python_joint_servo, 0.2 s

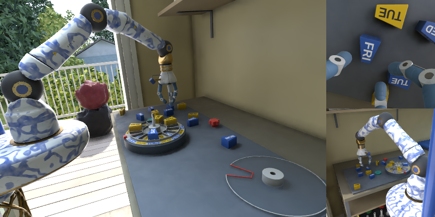R joints 6 46 2 74 -2 61 -63, 622 -46 76, -1 0 -100, 50 86 -1, 47, tips 0 -53 147, 18 11 146, -18 11 147. Torso joints 489. Base. Camera 44 -768 318, 57 77 -29, 78 -62 -10
arm.servo_j([0.098, 0.803, 0.032, 1.288, -0.031, 1.060, -1.104])
arm.gripper.move(0.047)
arm.move_thumb(0.000, -0.053, 0.147)
arm.move_index(0.018, 0.011, 0.146)
arm.move_middle(-0.018, 0.011, 0.147)
torso.move(0.489)
base.move(0.000, 0.000, 0.000)

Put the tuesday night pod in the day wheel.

arm.servo_j([0.060, 0.892, 0.089, 1.147, -0.078, 1.103, -1.248])
arm.move_index(0.018, 0.010, 0.146)
arm.move_middle(-0.019, 0.011, 0.146)
